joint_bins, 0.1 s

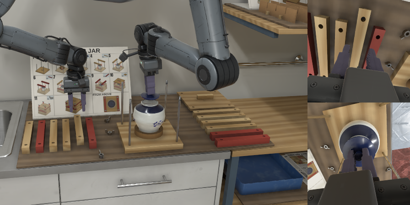R joints -8 24 -57 124 2 -102 108, 206 -61 207, 6 -8 -99, -76 -65 0, 16. L joints -48 11 -10 119 1 -71 54, 133 218 98, 0 0 -100, 65 -76 0, 36. Torso joints 771. Base. Camera -933 -631 680, 83 40 -38, 45 -89 4

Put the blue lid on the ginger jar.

128 128 127 124 128 132 129 0 128 128 128 128 128 128 128 98 128 128 128 128
